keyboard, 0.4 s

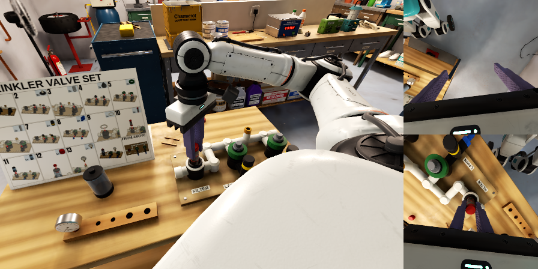R -20 368 344, 0 100 0, -57 0 -82, 24. L -494 146 -244, 0 100 0, -64 0 -77, 128. Base. Head -50 42. Camera 485, 0 67 74, 100 0 0

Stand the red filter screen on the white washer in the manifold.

R> z36
